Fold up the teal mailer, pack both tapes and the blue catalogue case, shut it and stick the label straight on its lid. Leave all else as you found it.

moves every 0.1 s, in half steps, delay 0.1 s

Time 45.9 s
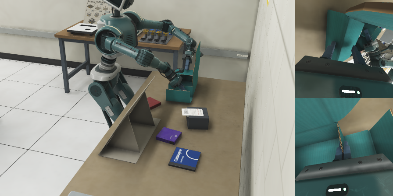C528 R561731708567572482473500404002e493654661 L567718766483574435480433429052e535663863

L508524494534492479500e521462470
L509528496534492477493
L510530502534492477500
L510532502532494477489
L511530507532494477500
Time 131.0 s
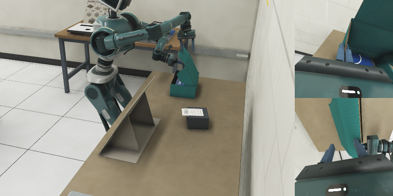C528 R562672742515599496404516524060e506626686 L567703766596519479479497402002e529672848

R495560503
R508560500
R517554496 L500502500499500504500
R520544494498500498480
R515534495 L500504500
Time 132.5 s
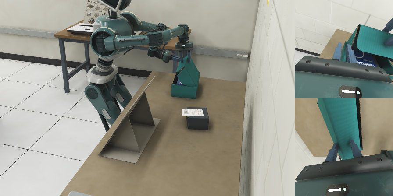C528 R560692743516599496404516524040e507635684 L561700777596521480480498402016e524668859

R481544504495502485500 L559502530
R481546504495502478500 L536500514
R481546504494500474500 L515500506
R481542504493500476500e500498500 L502500500
R485538505495502478497
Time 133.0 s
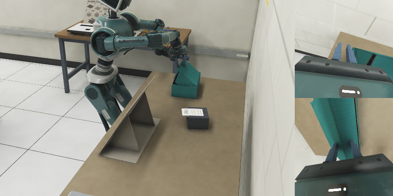C528 R554701744531595492408532523039e506636681 L573700785596521480480498402016e520663866

R487534503496502483500
R485530503497500487515
R472536506497500495500
R465534508498500498515
R470534507
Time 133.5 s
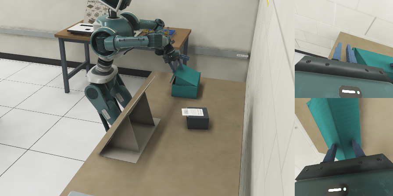C528 R549709745544589489413545522053e507637682 L573701785596521480480498402016e520663866

R476544507
R485550505
R491548502
R498546502
R500540500
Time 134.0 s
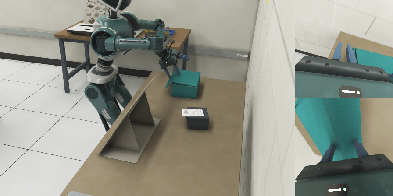C528 R544719747545589489414546522060e508643683 L573700785596521480480498402016e520663866

R500532500
hold
hold
hold
hold
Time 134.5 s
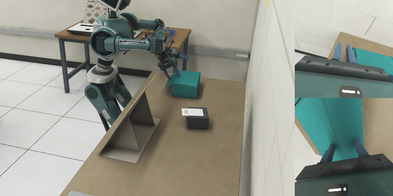C528 R544721747548587488416549522061e508644684 L572700785596521480480498402016e520663866

R500530500
L506504499
L508504500
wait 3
R502542498
R502552498
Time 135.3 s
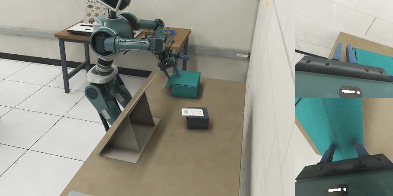C528 R544721747548587488416550522061e508644684 L573700785596521480480498402016e520663866

R502554498
hold
hold
hold
R502526498
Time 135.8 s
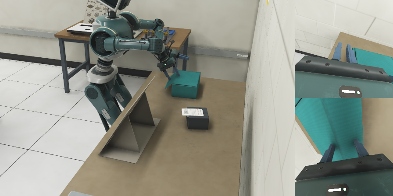C528 R544721747551585488417552522062e508645685 L572700785596521480480498402016e520663866

R502496498
R507462497
R511428498
R515406495
R522406495e488442489
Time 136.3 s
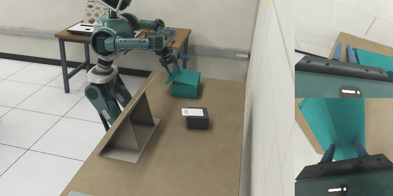C528 R545712747545589489414546522060e508640683 L573700785596521480480498402016e520663866

R528408492
R528416494
R519448496
L500502500
hold
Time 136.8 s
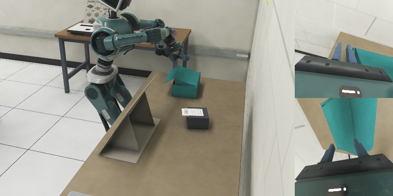C528 R551693745544589489414546522060e505629680 L573701785596521480480498402016e520663866

R500502500
hold
hold
R500502498
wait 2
R498502500
hold
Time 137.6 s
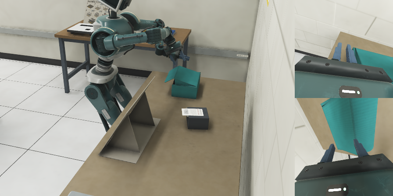C528 R551693745544589489414546522060e505629680 L573701785596521480480498402016e520663866

hold
R471518500499500496470
R443534499497500493500
R429546498498500491500
R431550496498500489500
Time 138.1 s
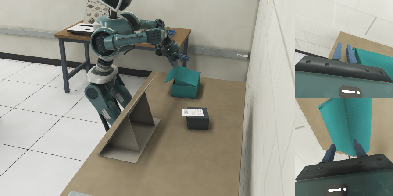C528 R545696745547588488415548521050e505629679 L573701785596521480480498402016e520663866

R435556497496500489500
R439560496496500489500
R443566497498500491500
R450568495498500491500
R456572496496500491500
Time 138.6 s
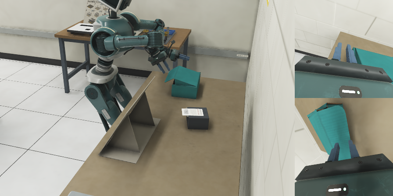C528 R528711744555583487420556520030e507636682 L573701785596521480480498402016e520663866

R464572494496500491500
R496566491e506538518
R527552488500500498500
R535520490
R522486495
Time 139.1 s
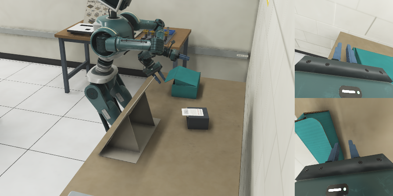C528 R524728742560579485423561519030e509647687 L573701785596521480480498402016e520663866

R511456498
R507442497
R511432496
R517426496
R522422495
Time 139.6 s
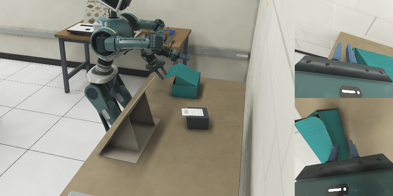C528 R528718741559579485423561519030e507639683 L573701785596521480480498402016e520663866

R528424494
R532430493e482452479
R535438492e483458486
R535446492
R530458493
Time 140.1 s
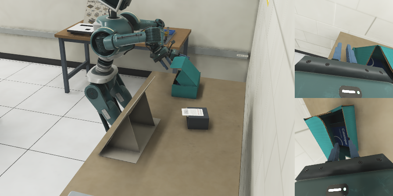C528 R535699739560579485423561519030e503627677 L573701785596521480480498402016e520663866

R520474494
hold
hold
hold
L476504499499500496518
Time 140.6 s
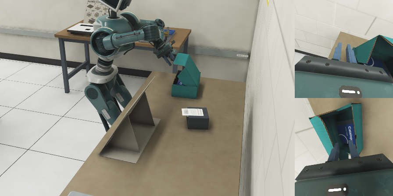C528 R539693738560579485423561519030e501624675 L573701785596521480480498402016e520663866

L450508495500502492500
L440510486500502492500
L444510477500504492500e512526476
R500500500 L453512465500504492500
L466514453500502492500
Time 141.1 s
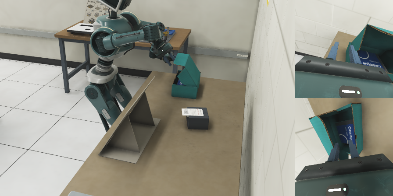C528 R540693738560579485423561519030e501624675 L561703781596515478478499403034e520668863

L480510444500502492500
L495506441500502492496
L522504458499502494500e522510460
L547504474500502498486e515492479
L557504484e510486492
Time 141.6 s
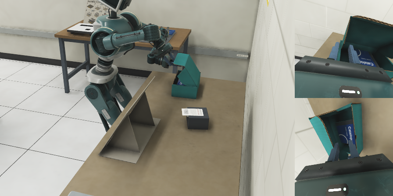C528 R539693738560579485423561519030e501624675 L560705769597508476476500403026e526677850

L550504489500500500500e508490494
L530504495
hold
hold
L500500500500500500480
hold
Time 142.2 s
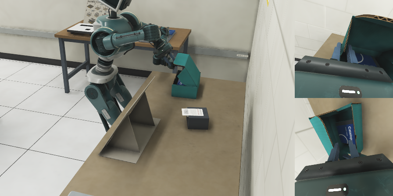C528 R539693738560579485423561519030e501624675 L569706767597509476476500403020e528675849

hold
hold
hold
hold
hold
hold
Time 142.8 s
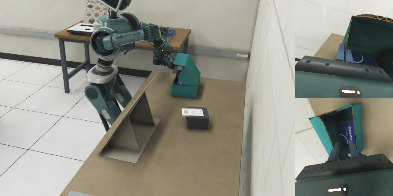C528 R539693738560579485423561519030e501624675 L569706766597509476475500403002e528675849

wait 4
L496498501
hold
hold
hold
R490478510504500511530
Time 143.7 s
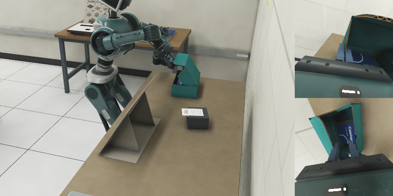C528 R540693738560579485423561519030e501624675 L568706767597509476476501403002e528675849

R482456516505500522500
R496446519506500526500
R516450520508500528500
R537458517508500527500
R550468514508500527500
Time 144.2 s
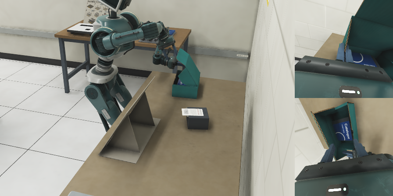C528 R539682742543590489413544522060e500620675 L569706767597510477477501403002e528674849

R557482509506500528500
R562492506506500528500
R559506501506500526500
R553524500508498527500
R539546501
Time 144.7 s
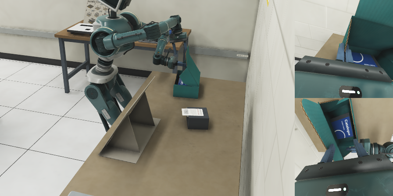C528 R553677743521598494406522525059e503623681 L569706767597509478478502402002e528675849

R520568503
R515560499499498504500
R513552495
R516554493
R516550493501500504483
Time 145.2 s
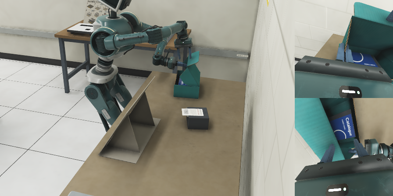C528 R560687743517598496405518524060e506630684 L569706767597508478478502402002e528675848

R510544494
R505544495501500506487
R501548496
R505552495
hold
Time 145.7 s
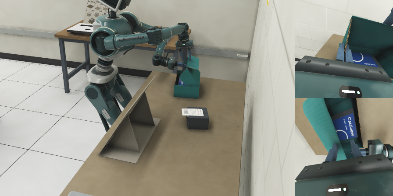C528 R562689743518598496405519524040e507632685 L568706767597507478478502402002e528676848

R505552495
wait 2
R505522495
R505492495
R505450495
R498412498502500502500
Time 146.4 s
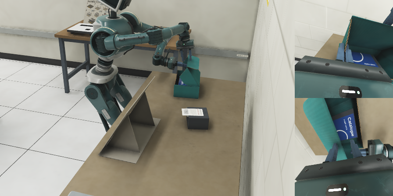C528 R562688743516599496404517524040e507631685 L569706767597508478478502402002e528675848

R496392499
R498398502
R500436502
hold
hold
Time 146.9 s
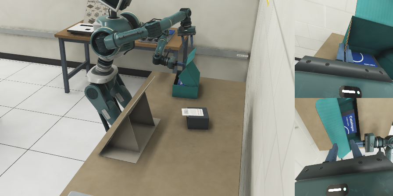C528 R562665742515599496404516524040e505621688 L568706767597510476476501403002e528675849

hold
R527500488500498498510
R554500478
R569504475498498498500
R569506477497498495500
